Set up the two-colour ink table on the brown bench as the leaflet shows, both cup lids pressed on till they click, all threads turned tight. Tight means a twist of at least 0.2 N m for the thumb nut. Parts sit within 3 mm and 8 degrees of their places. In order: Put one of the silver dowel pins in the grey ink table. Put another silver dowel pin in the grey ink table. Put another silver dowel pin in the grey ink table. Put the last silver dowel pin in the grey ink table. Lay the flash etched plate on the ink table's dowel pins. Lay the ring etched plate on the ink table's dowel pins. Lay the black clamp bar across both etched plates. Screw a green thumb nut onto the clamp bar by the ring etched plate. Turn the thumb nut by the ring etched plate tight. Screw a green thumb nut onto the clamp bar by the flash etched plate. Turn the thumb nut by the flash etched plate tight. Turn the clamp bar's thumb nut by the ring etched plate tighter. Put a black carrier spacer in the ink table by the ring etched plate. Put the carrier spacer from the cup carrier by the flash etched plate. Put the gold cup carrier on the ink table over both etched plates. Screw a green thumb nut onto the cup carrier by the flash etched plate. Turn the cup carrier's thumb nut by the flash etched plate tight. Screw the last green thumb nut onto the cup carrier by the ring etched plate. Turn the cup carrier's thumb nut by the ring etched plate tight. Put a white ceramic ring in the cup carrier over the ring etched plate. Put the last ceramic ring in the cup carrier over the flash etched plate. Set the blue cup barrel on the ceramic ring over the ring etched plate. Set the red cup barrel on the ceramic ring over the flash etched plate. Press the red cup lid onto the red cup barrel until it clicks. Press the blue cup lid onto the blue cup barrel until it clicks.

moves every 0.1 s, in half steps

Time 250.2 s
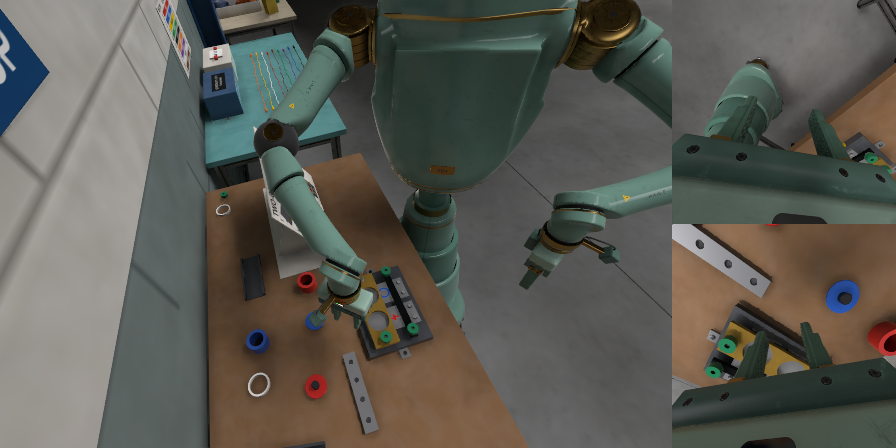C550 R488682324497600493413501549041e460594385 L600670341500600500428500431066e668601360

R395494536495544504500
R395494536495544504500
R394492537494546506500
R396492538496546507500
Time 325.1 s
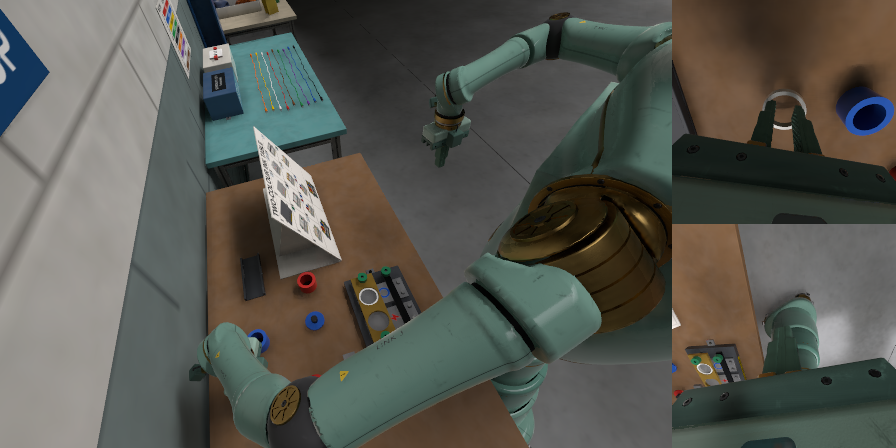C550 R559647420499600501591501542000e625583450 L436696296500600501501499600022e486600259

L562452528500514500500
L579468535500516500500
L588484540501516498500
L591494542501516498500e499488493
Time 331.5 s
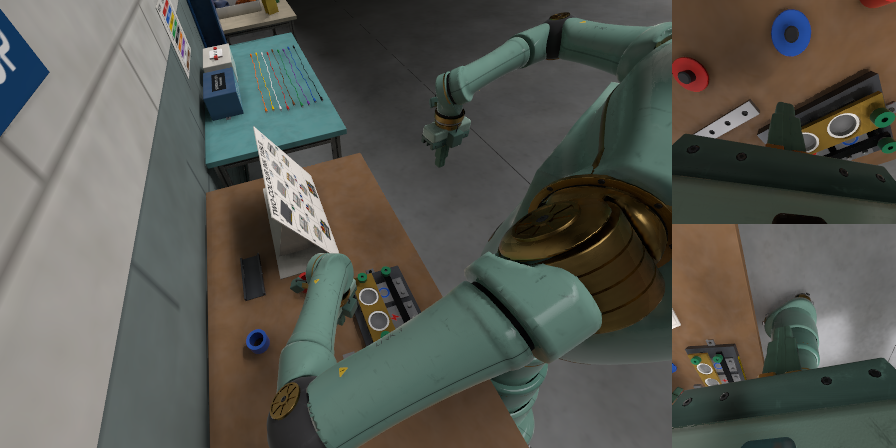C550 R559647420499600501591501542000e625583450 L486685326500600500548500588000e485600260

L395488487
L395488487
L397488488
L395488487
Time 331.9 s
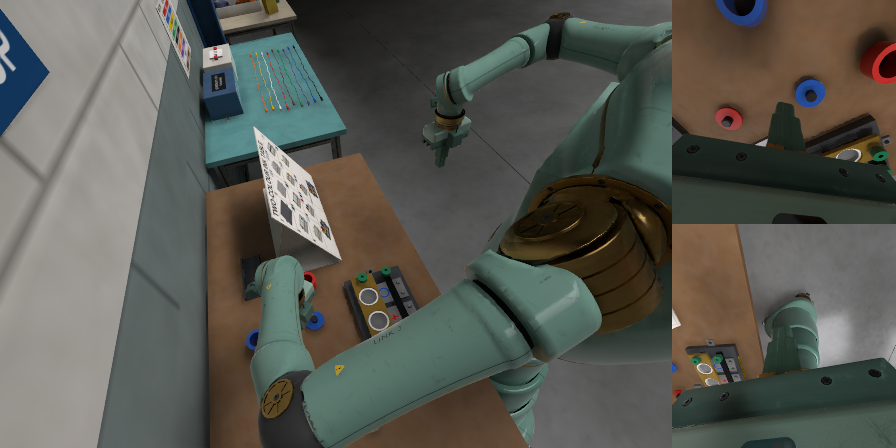C550 R559647420499600501591501542000e625583450 L462682323500600500548500588000e483597261

L397488488
L403492489
L412498490
L431506492
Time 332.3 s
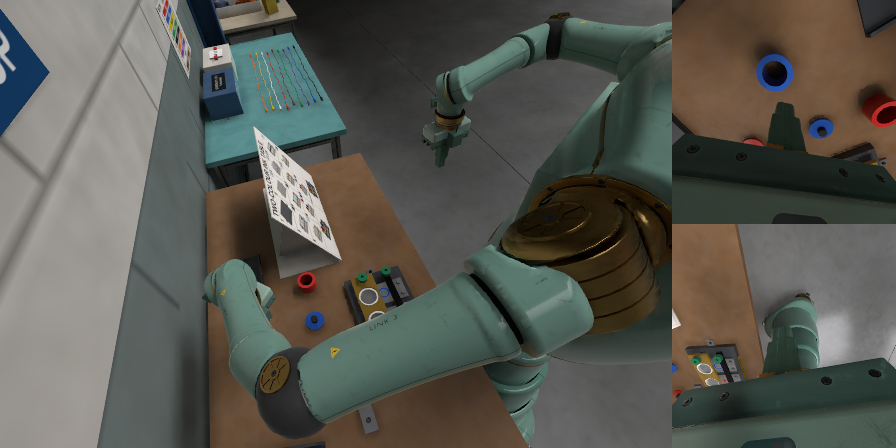C550 R559647420499600501591501542000e625583450 L438680320501600501548499588000e482599269

L457514494
L479514497
hold
hold
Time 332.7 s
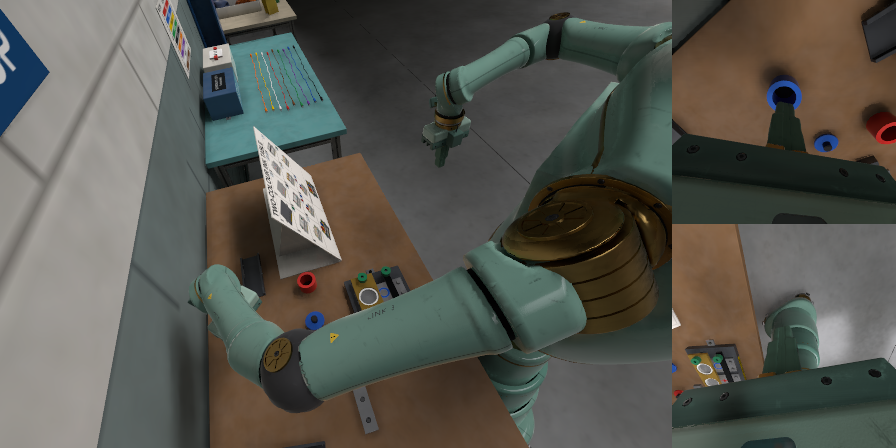C550 R559647420499600501591501542000e625583450 L431683319501600500548499588000e481601274

hold
hold
hold
L500510500499500502540
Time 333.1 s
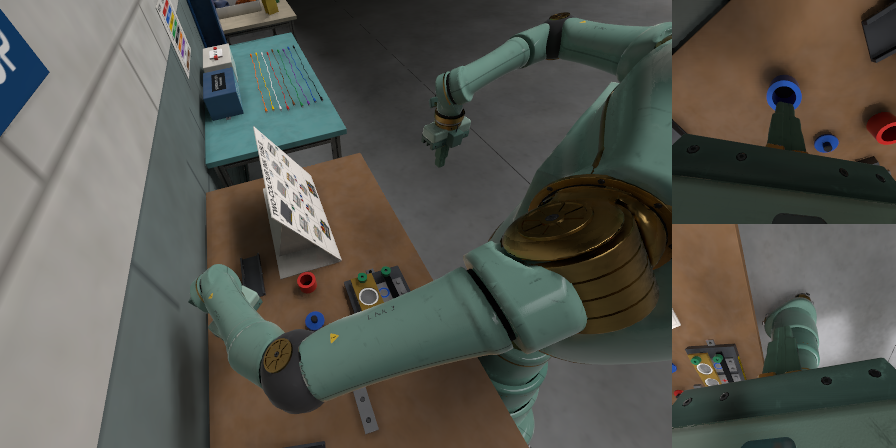C550 R559647420499600501591501542000e625583450 L431683319500600500548500588000e481601274

L503522499499500502540
L503526499500500500540
L501524498500500500526
L502524501
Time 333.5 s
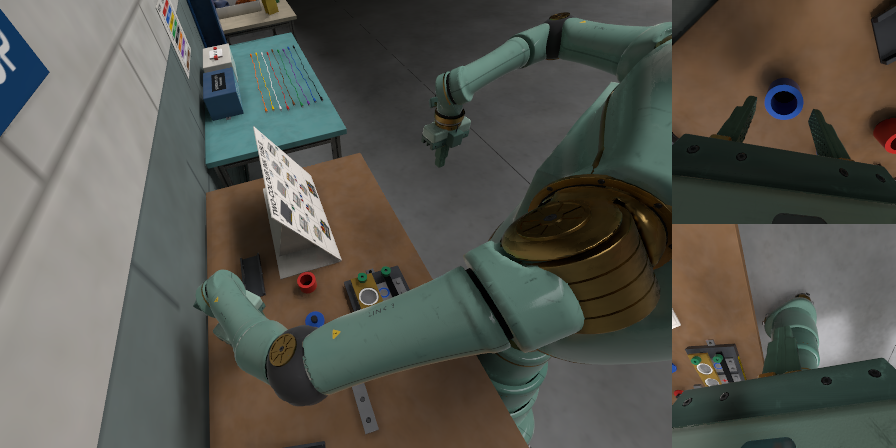C550 R559647420499600501591501542000e625583450 L432689319500600500548500588066e482603276

L502528501
L500538500
L501546498
L503532499
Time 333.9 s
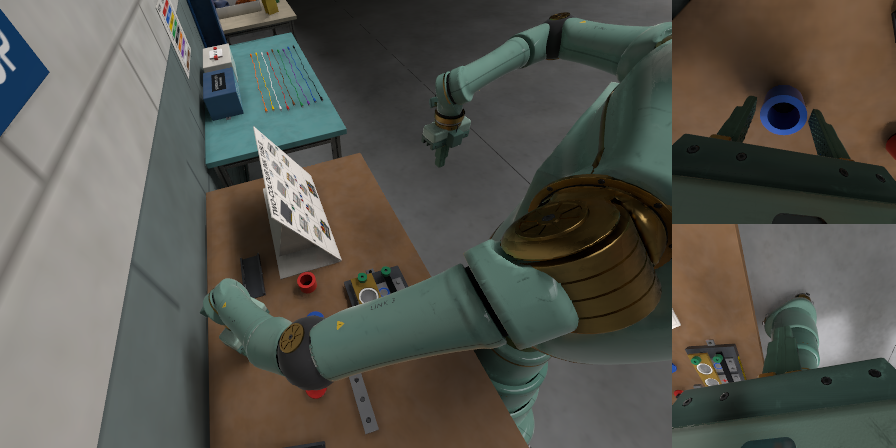C550 R559647420499600501591501542000e625583450 L432697319500600500548500588066e484608282

hold
L500500500502500501500
hold
hold
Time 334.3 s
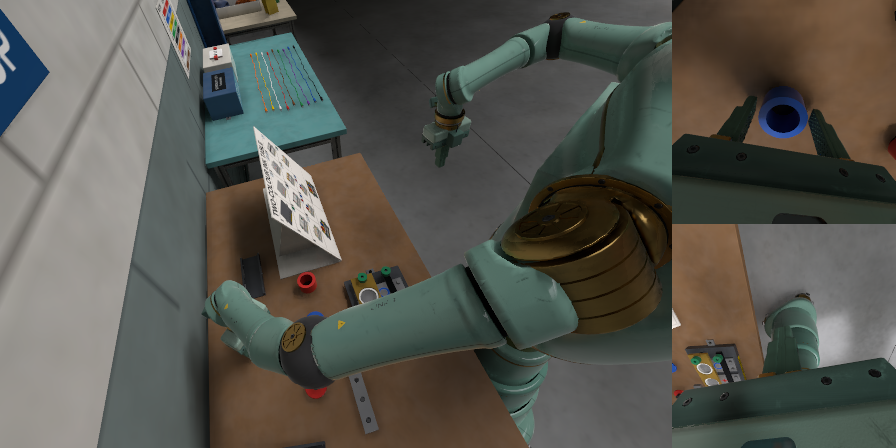C550 R559647420499600501591501542000e625583450 L432698319499600501548500588066e484609282

L501498498500500500460
L501498498500500500460
L501498498500500500460
L500498500500500500490
L500496500500500500490
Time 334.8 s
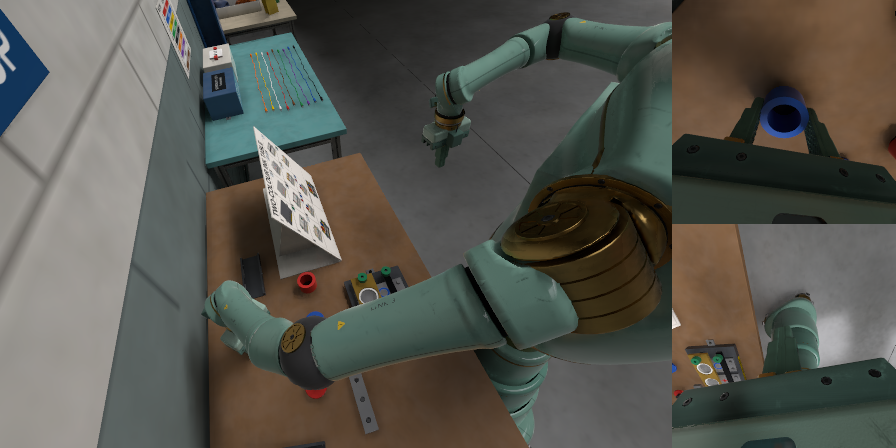C550 R559647420499600501591501542000e625583450 L432698319500600501548500588050e484609282

L502480501500500500490
L508462502
L526446510
L549438518e490460449
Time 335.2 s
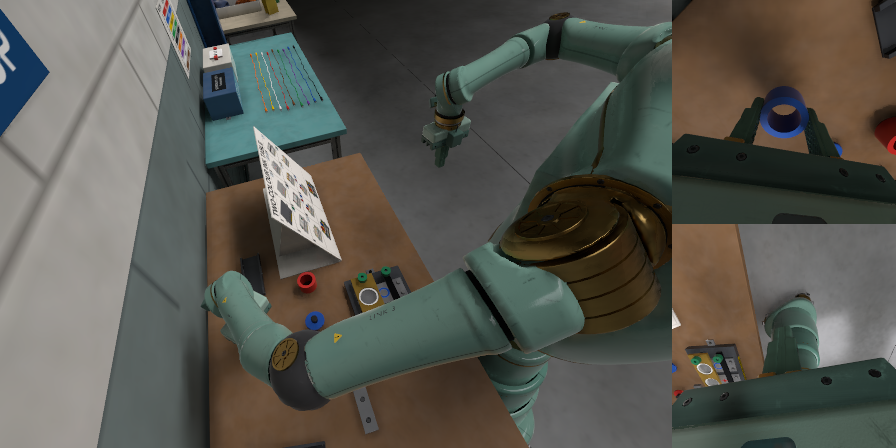C550 R559647420499600501591501542000e625583450 L436689321499600500548500588050e483605276

L575452526e494466453
L593472531e499480465
L601486536
L603494537
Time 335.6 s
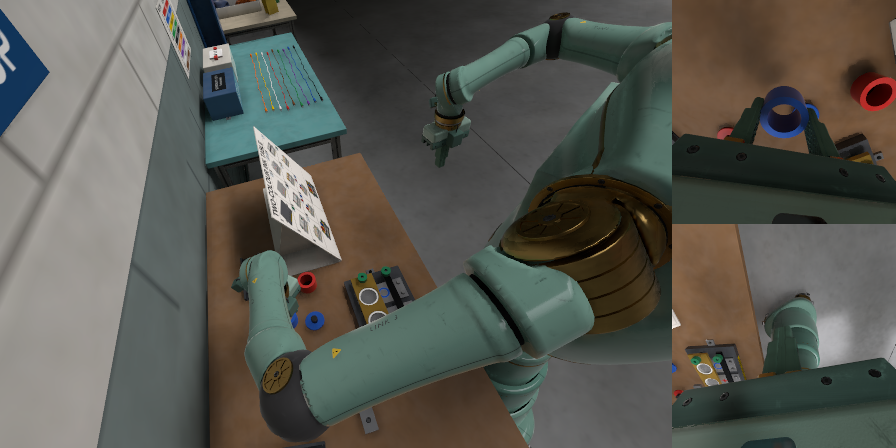C550 R559647420499600501591501542000e625583450 L455683328499600500548500588050e482600267

L601498536
L601496536
L603496537
L603496537
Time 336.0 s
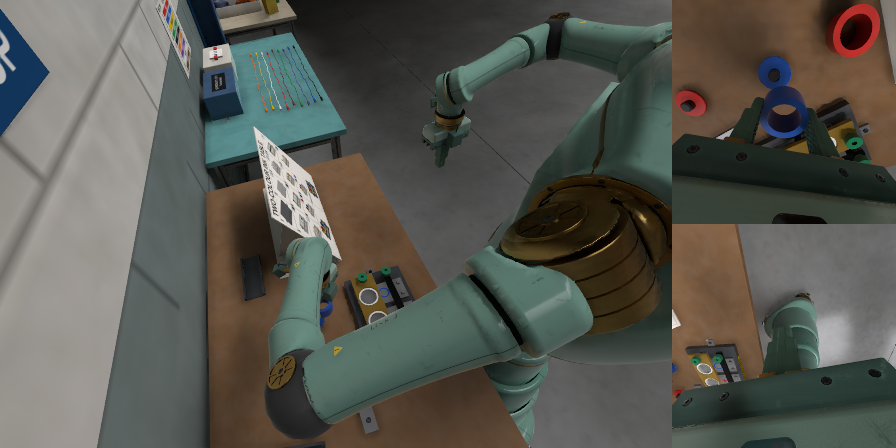C550 R559647420499600501591501542000e625583450 L478683336499600500548500588050e483602268

L603498537
L600498535
L590502532
L577508527
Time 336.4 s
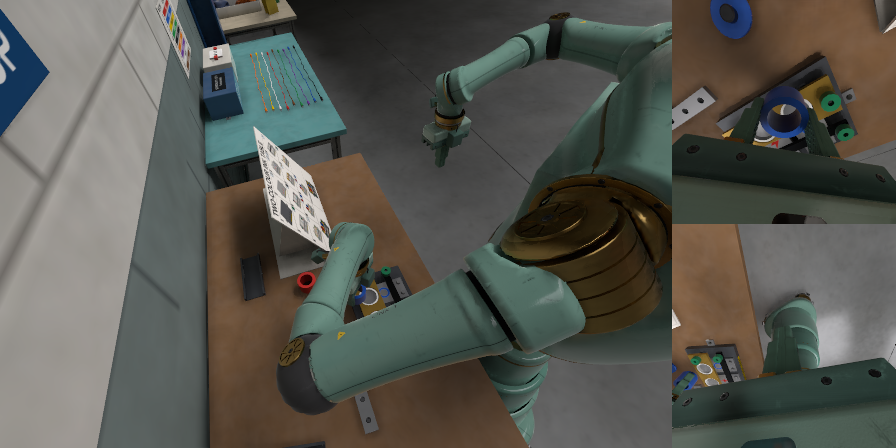C550 R559647420499600501591501542000e625583450 L498684343499600500548500588050e484607275

L554514519
L531516510
L513510505503500499500
hold
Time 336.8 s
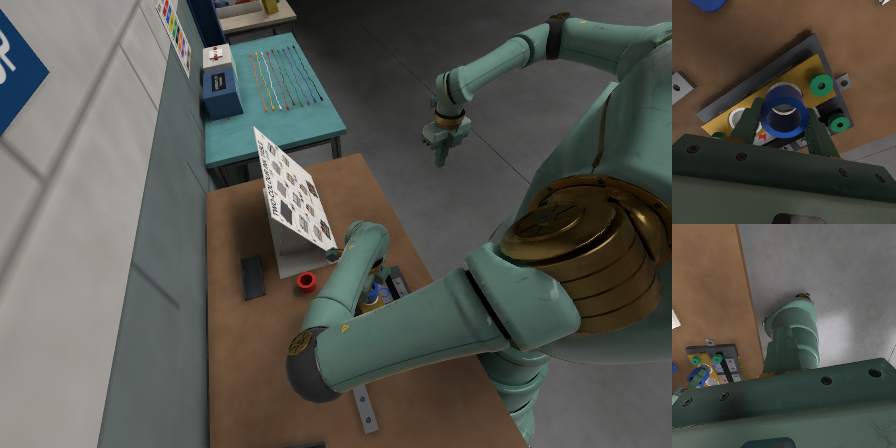C550 R559647420499600501591501542000e625583450 L504686345500600500548500588050e486611279

hold
hold
L500502500
L500506500
L501508498
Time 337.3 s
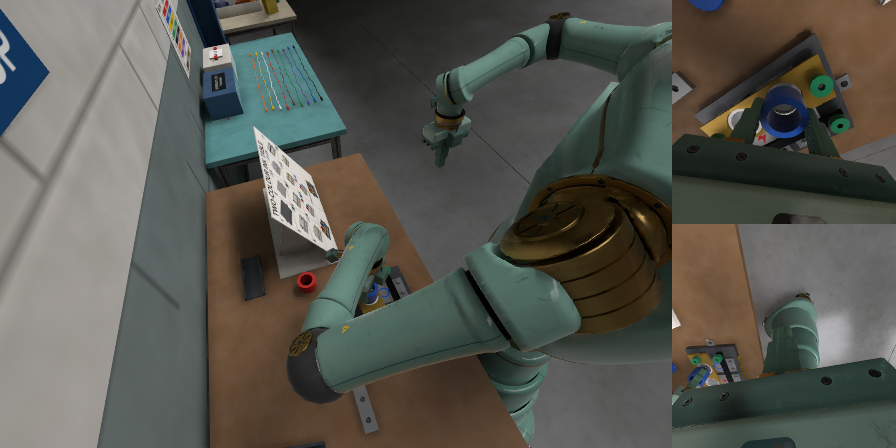C550 R559647420499600501591501542000e625583450 L504687346500600501548499588050e486612278

L501508498
L502508501
L502508501
L500508500
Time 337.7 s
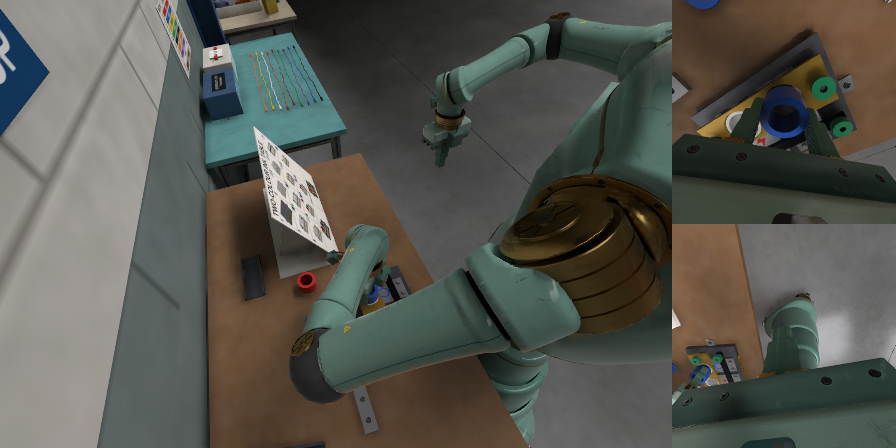C550 R559647420499600501591501542000e625583450 L504689346500600501548499588050e487612279

L500506500
L503504499
L503506499
L501508498
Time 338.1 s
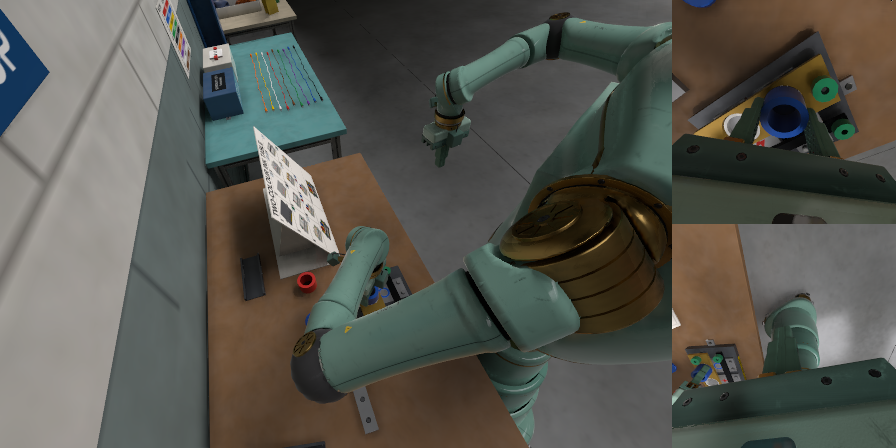C550 R559647420499600501591501542000e625583450 L504691346500600501548499588050e487613279

hold
hold
L500498500
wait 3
L501500498500500500516
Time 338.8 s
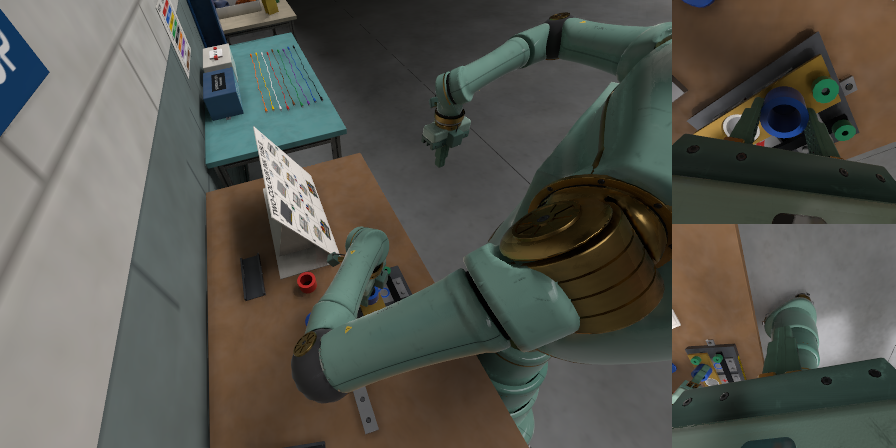C550 R559647420499600501591501542000e625583450 L504691346500600501548499588050e487613279

hold
hold
hold
L500496500
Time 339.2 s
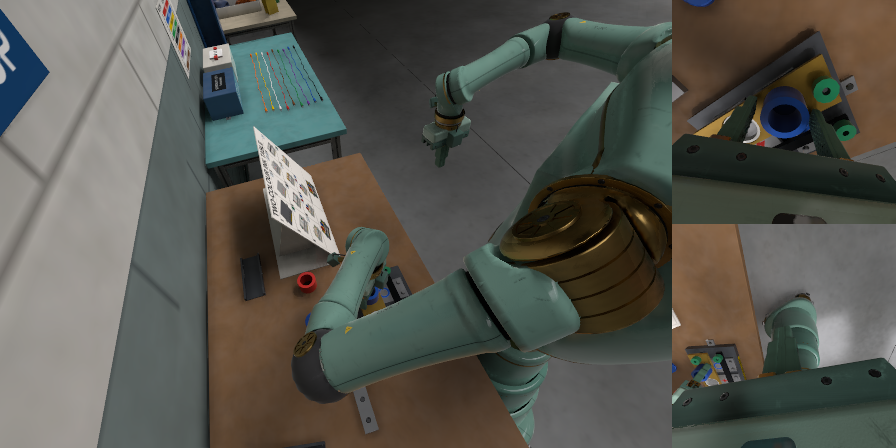C550 R559647420499600501591501542000e625583450 L504691345500600501548499588066e487613279

L500486500
L500474500
L500462500
L491456504499506502500
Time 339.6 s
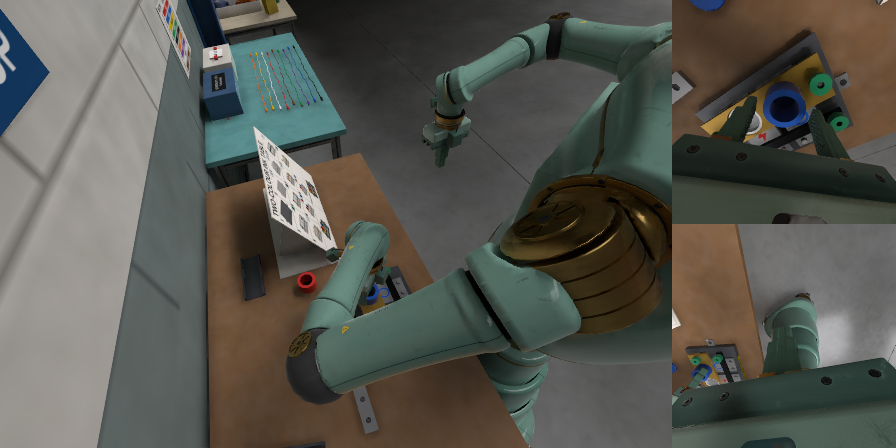C550 R559647420499600501591501542000e625583450 L504685346499600501548499588066e486611278

L455462514502526505500
L422476525505546507500
L403494531507556508500
L399508533509558509500
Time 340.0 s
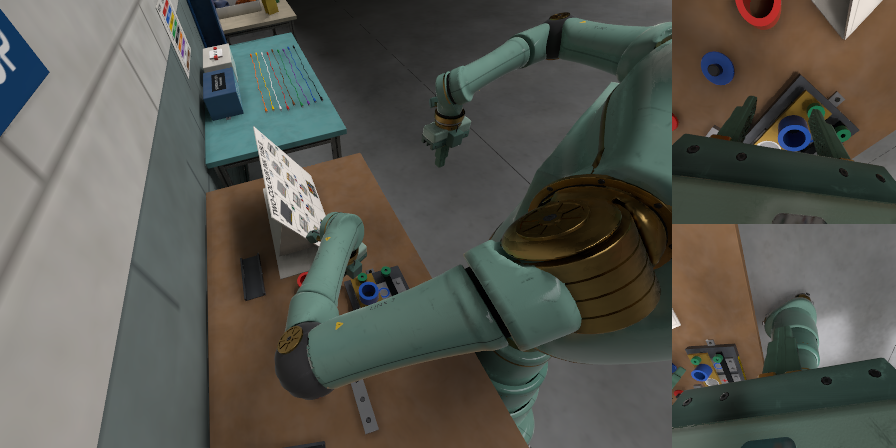C550 R559647420499600501591501542000e625583450 L489681350495600505572500570066e483607279

L401514534510558508500
L403516535510558506500
L409518532510552506500
L424522526510544506500
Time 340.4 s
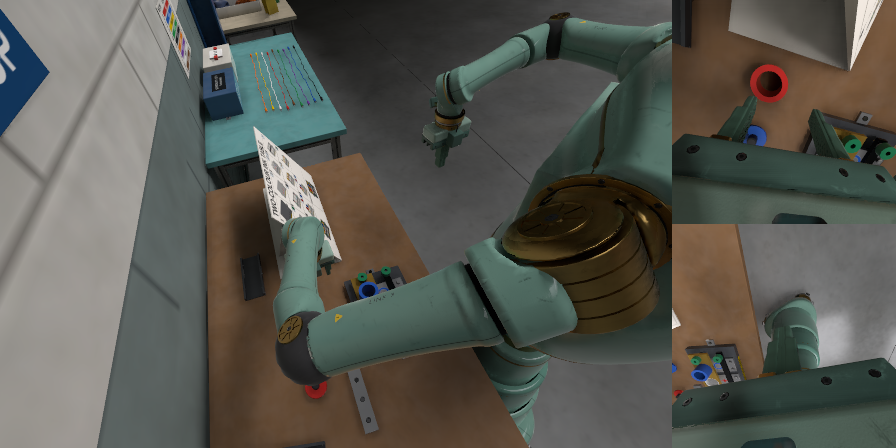C550 R559647420499600501591501542000e625583450 L466685358495599515595500530066e483607283

L451524518509534505500
L475522509505522503500
L489514503503510502500
hold
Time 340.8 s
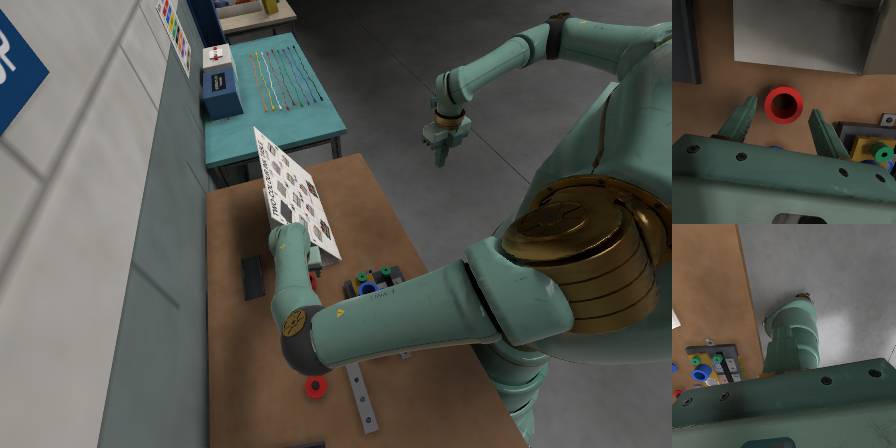C550 R559647420499600501591501542000e625583450 L461689360496598519599501516066e484609286

hold
L501500498500500500500
L503510499
L503520499
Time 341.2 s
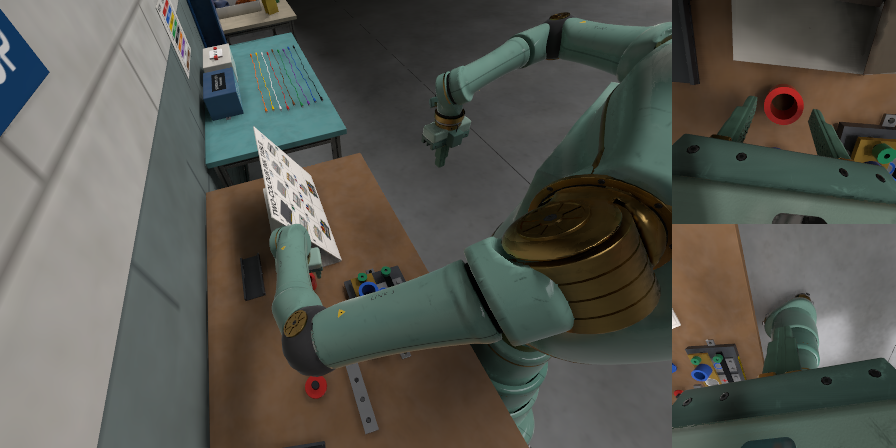C550 R559647420499600501591501542000e625583450 L461690360496598519599501516066e484609286

L502528501
L501534498
L501530498
L502520501
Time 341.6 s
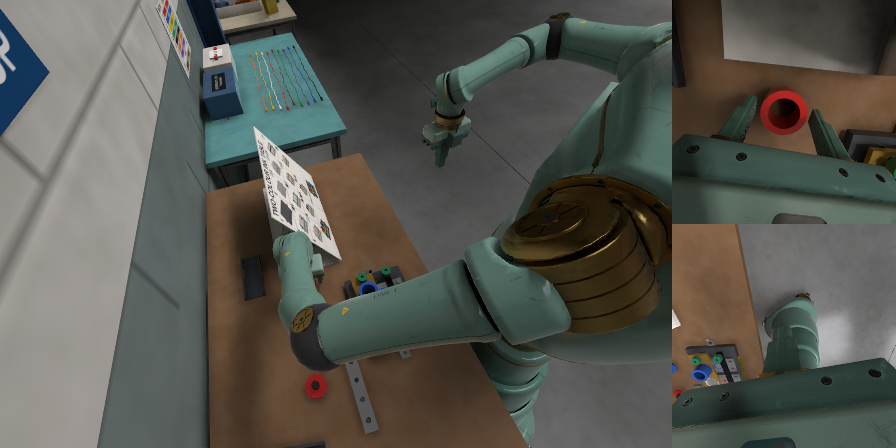C550 R559647420499600501591501542000e625583450 L461696360496598519599500516066e486612288

L500508500
L501502498
hold
hold
L500498500500500500460
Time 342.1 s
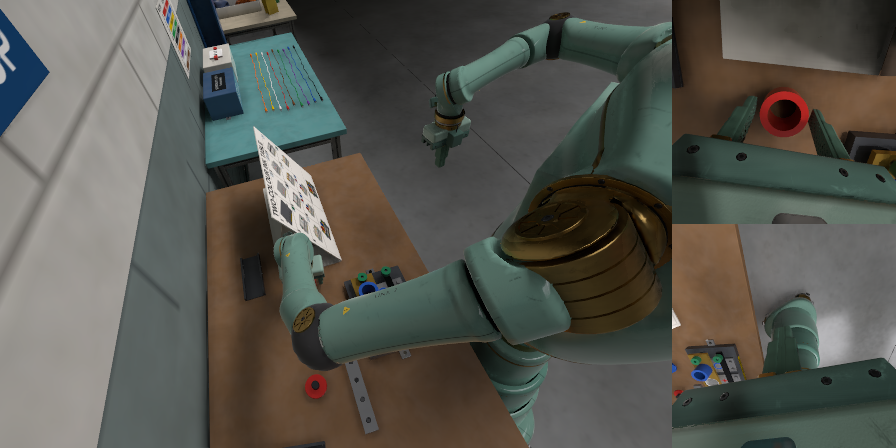C550 R559647420499600501591501542000e625583450 L461698360496598519599501516066e487613289

L500498500500500500460
L500500500500500500460
L501500498500500500490
L503496499500500500490
L503480499500504500490
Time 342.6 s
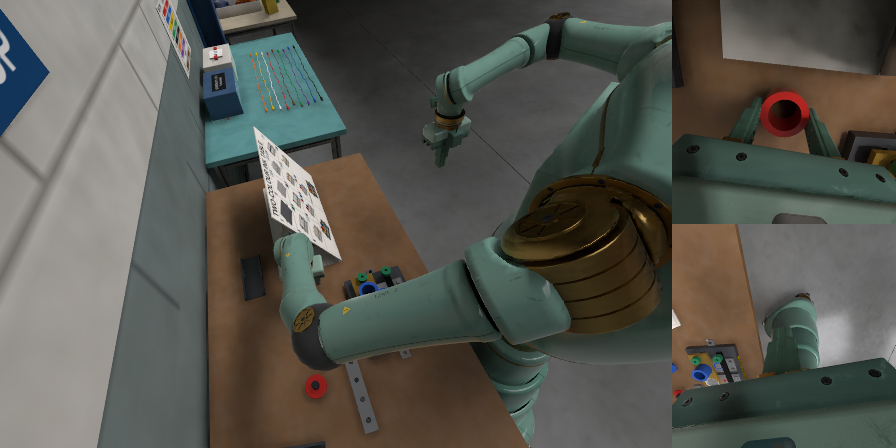C550 R559647420499600501591501542000e625583450 L461697360496598519599501516051e487613289

L506460497500506500500
L520440484500508500500
L540430474500512500500
L561436461500516500500
